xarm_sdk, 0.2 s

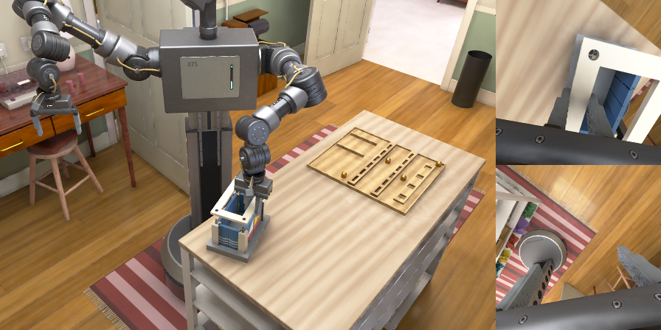R 344 -506 338, 0 0 -100, 0 -100 0, 110. L 590 99 168, 0 0 -100, -50 -87 0, 24. Base. Camera 1622 -84 1141, -78 12 -61, 13 99 3
right.set_servo_cartesian([343.6, -505.8, 337.9, -180.0, 0.0, 0.0])
right.set_gripper_position(850)
left.set_servo_cartesian([589.9, 98.5, 168.0, -179.9, -0.1, -29.9])
left.set_gripper_position(186)
base.move(0.0, 0.0, 0.0)

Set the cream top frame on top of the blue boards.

right.set_servo_cartesian([343.6, -506.2, 337.6, -180.0, 0.0, 0.0])
left.set_servo_cartesian([589.4, 97.1, 155.7, -180.0, 0.0, -29.9])
left.set_gripper_position(0)
